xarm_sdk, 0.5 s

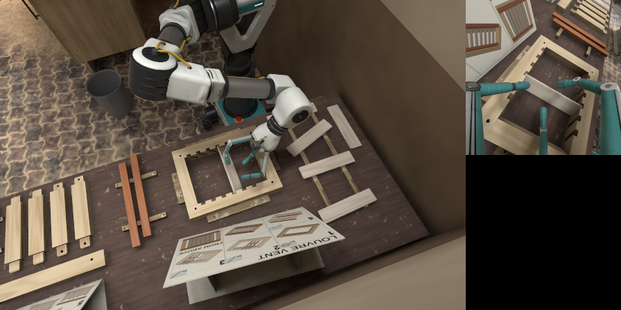R 540 -242 81, 2 -62 -79, -100 4 -5, 62, tips 0 -37 186, 32 18 186, -32 19 186. Base. Camera 891 -364 930, -43 14 -89, 40 91 -5
arm.set_servo_cartesian([539.9, -242.3, 81.5, -176.1, -38.1, -94.7])
arm.set_gripper_position(300)
arm.move_thumb(0.0, -37.3, 186.1)
arm.move_index(32.3, 18.3, 186.1)
arm.move_middle(-32.4, 18.8, 185.9)
base.move(0.0, 0.0, 0.0)

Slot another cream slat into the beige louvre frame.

arm.set_servo_cartesian([576.9, -198.2, 83.2, -179.7, -4.3, -93.5])
arm.set_gripper_position(301)
arm.move_thumb(0.0, -37.1, 185.8)
arm.move_index(32.2, 18.8, 186.3)
arm.move_middle(-32.6, 19.0, 186.0)
base.move(-0.1, 0.0, 0.0)
